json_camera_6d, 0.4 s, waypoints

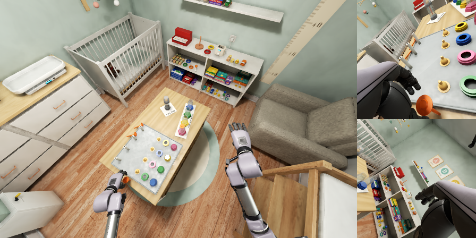R 315 92 677, 30 -3 96, -19 -98 3, 96, tips 15 -12 123, 26 105 124, 5 106 125, -16 106 122, -40 102 103. L -367 412 807, 0 48 87, 15 86 -48, 50, tips 15 -14 124, 23 -79 125, 5 -79 126, -11 -40 66, -27 -38 60. Base. Camera 1800, 0 -49 -87
{"right": {"position": [0.315, 0.092, 0.677], "rotation": [-0.937, 0.189, 0.295, -0.188, -0.982, 0.030], "gripper": 0.096, "thumb": [0.015, -0.012, 0.123], "index": [0.026, 0.105, 0.124], "middle": [0.005, 0.106, 0.125], "ring": [-0.016, 0.106, 0.122], "little": [-0.040, 0.102, 0.103]}, "left": {"position": [-0.367, 0.412, 0.807], "rotation": [0.989, -0.131, 0.069, 0.148, 0.865, -0.480], "gripper": 0.050, "thumb": [0.015, -0.014, 0.124], "index": [0.023, -0.079, 0.125], "middle": [0.005, -0.079, 0.126], "ring": [-0.011, -0.040, 0.066], "little": [-0.027, -0.038, 0.060]}, "base": [0.000, 0.000, 0.000]}

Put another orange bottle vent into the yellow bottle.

{"right": {"position": [0.316, 0.092, 0.677], "rotation": [-0.937, 0.189, 0.295, -0.188, -0.982, 0.030], "gripper": 0.096, "thumb": [0.015, -0.012, 0.123], "index": [0.026, 0.105, 0.124], "middle": [0.005, 0.106, 0.125], "ring": [-0.016, 0.106, 0.122], "little": [-0.040, 0.102, 0.103]}, "left": {"position": [-0.366, 0.420, 0.823], "rotation": [0.989, -0.129, 0.073, 0.148, 0.866, -0.478], "gripper": 0.050, "thumb": [0.015, -0.014, 0.124], "index": [0.024, -0.079, 0.125], "middle": [0.005, -0.079, 0.126], "ring": [-0.011, -0.040, 0.066], "little": [-0.027, -0.038, 0.060]}, "base": [0.000, 0.000, 0.000]}
